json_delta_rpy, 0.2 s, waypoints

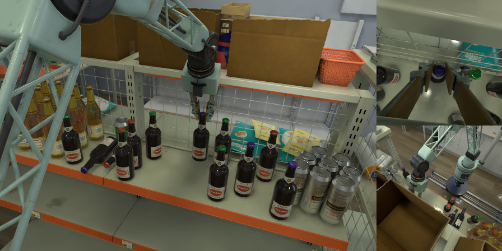R 753 -590 1197, 38 -19 -91, -46 -89 -1, 29. Base. Camera -146 -315 1668, 85 -20 -49, -21 -98 4

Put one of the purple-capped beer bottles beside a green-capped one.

{"arm": {"position": {"x": -0.2, "y": -4.2, "z": 0.5}, "rotation": {"roll": -0.4, "pitch": -0.3, "yaw": 0.0}, "grip": 0.00}, "base": {"forward": 0.3, "left": 0.4, "turn_left": 0.0}}
